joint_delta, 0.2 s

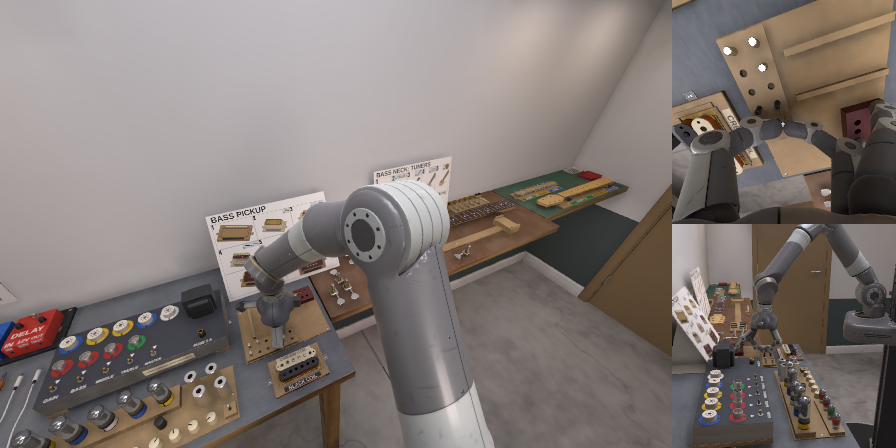R joints -14 30 25 110 -33 49 36, 488 292 25, 3 0 -100, 100 4 3, 1, tips 0 -14 158, 30 113 166, 0 10 160, -30 112 167. Torso joints 744. Base. Camera 28 153 745, 81 -4 -58, -5 -100 0

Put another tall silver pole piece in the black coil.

R503490504497503514490499t500503498i500492505m500495497r500493504 B500500500
